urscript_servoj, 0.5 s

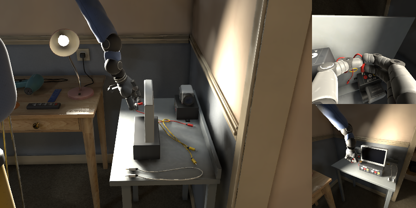R joints 104 67 129 112 27 -38 158, -47 -880 84, -9 -45 -89, 59 -74 32, 0, tips 0 -15 160, 15 4 160, -15 10 161. Torso joints 879. Base. Camera -954 124 787, 55 -70 -46, -79 -62 0
servoj([1.8217, 1.1766, 2.2562, 1.9545, 0.4734, -0.6626, 2.7654])
rq_move(255)
set_thumb([0.000, -0.015, 0.160])
set_index([0.015, 0.004, 0.160])
set_middle([-0.015, 0.010, 0.161])
set_torso([0.879])
set_base([0.000, 0.000, 0.0000])

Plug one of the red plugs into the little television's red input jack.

servoj([1.7918, 1.4233, 2.3461, 2.0779, 0.9038, -0.8784, 2.2007])
rq_move(254)
set_thumb([0.000, -0.003, 0.153])
set_index([0.015, -0.002, 0.156])
set_middle([-0.015, 0.000, 0.155])
set_base([0.000, 0.000, 0.0008])
